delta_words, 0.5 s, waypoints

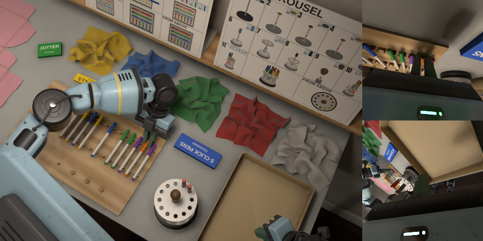R 201 993 141, -39 86 34, 44 50 -75, 0. L -104 1136 446, -26 86 -43, 87 1 -50, 10. Base. Camera 1163, 0 91 42, 100 0 0

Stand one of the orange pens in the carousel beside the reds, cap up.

R right 0 open 1 L right 7 up 37 near 10 tipaway 4 ccw 1 tipright 2 close 10 B500500500
